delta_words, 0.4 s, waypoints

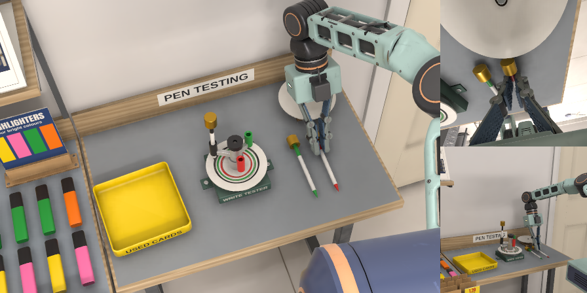R 144 1134 760, 12 92 -38, 96 0 29, 7. Base. Camera 1159, -5 83 56, 100 6 0

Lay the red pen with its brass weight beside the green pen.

R away 1 tipaway 0 open 20
